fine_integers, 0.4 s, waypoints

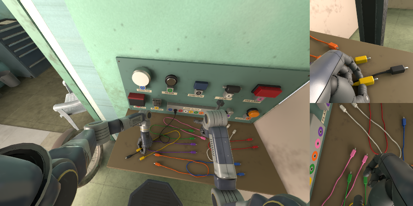R 479 -201 162, 49 43 -76, -17 -81 -56, 25, tips 17 19 106, 16 75 108, 7 43 74, -10 41 66, -21 39 59. L 334 143 -2, -36 37 -86, 74 67 -3, 1, tips 17 -34 107, 19 -57 109, 7 -44 64, -10 -41 58, -22 -40 52. Base. Camera 110 11 757, 64 9 -76, 15 -99 0
47900,-20072,16196,-24976,4209,-5891,2467,1652,1926,10621,1633,7453,10769,650,4334,7401,-975,4053,6585,-2100,3870,5934,33390,14273,-226,-10798,-23946,-2629,119,1739,-3437,10690,1868,-5738,10909,652,-4373,6405,-985,-4090,5754,-2155,-4038,5223,0,0,0

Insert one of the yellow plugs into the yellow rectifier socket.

47915,-20075,16188,-24986,4207,-5893,2477,1645,1901,10670,1646,7513,10771,652,4363,7339,-979,4058,6604,-2071,3905,5932,33283,14267,1213,-10399,-24064,-2564,0,2155,-6224,8577,2509,-2847,8491,651,-4469,6297,-981,-4223,5566,-2154,-4135,5128,6,7,2
